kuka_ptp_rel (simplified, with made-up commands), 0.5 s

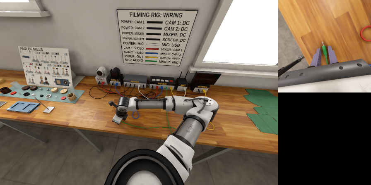R joints 46 89 -102 136 74 -64 17, 561 195 865, 8 32 -94, 97 -24 0, 23. Torso joints 663. Base. Camera 250 10 1459, 71 8 -70, 12 -99 0

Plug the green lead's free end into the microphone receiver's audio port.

PTP_REL {A1 -0.26, A2 0.08, A3 0.17, A4 -0.04, A5 0.19, A6 -0.20, A7 0.13}
GRIP(0.2)
